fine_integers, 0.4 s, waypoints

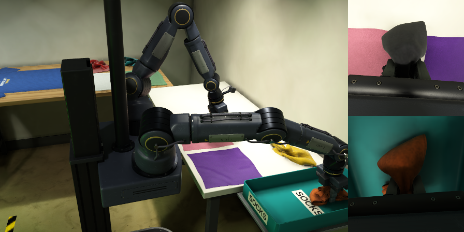R 702 -306 787, 16 0 -99, 0 -100 0, 20. L 457 150 906, 30 0 -95, 0 -100 0, 30. Base. Camera -120 -1005 1568, 25 86 -44, 96 -28 1
70202,-30573,78741,31317,37,2468,1973,45651,14999,90565,31021,63,4828,3021,0,0,0

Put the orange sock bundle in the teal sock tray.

70199,-30540,78627,31319,25,2488,5474,45663,14986,90577,31008,66,4826,2962,0,4,1
